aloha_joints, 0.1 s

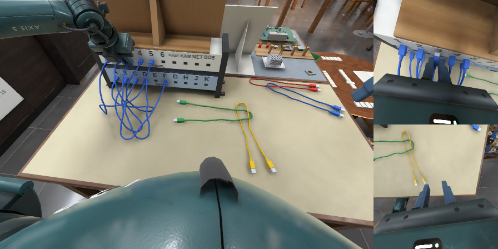R joints 117 72 -90 120 104 -100 40, 379 -299 262, 17 3 -98, 18 -98 0, 31. L joints 109 54 -113 99 -105 58 -129, 586 287 160, 54 0 -84, 1 -100 1, 13. Torso joints 343. Base. Head 8 52. Camera 103 10 464, 61 9 -79, 14 -99 0
[1.909, 0.941, -1.973, 1.721, -1.830, 1.020, -2.244, 0.12, 2.045, 1.253, -1.577, 2.102, 1.816, -1.741, 0.695, 0.28, 0.343, 0.000, 0.000, 0.000, 0.140, 0.908]

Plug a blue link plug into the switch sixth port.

[1.900, 0.926, -1.970, 1.691, -1.825, 1.009, -2.257, 0.00, 2.043, 1.251, -1.578, 2.099, 1.815, -1.740, 0.694, 0.28, 0.343, 0.000, 0.000, 0.000, 0.140, 0.908]
